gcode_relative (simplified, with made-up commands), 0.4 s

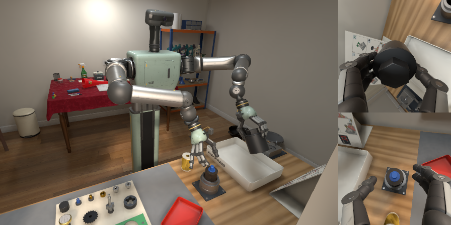R 630 34 172, 64 18 -75, 27 -96 0, 82, tips 0 -51 145, 23 49 147, 0 49 147, -23 103 129. L 657 270 252, 63 4 -78, -74 -28 -61, 84, tips 0 51 144, 23 -46 146, 0 -51 146, -23 -43 146. Base. Camera 1136 -472 710, -80 44 -42, 46 88 5

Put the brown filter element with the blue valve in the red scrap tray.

T1 G91 G1 X-1.0 Y-0.3 Z0.8 A0.0 B0.0 C0.0 S82.1
T2 G91 G1 X0.9 Y-1.5 Z-0.8 A0.0 B0.0 C0.0 S68.9
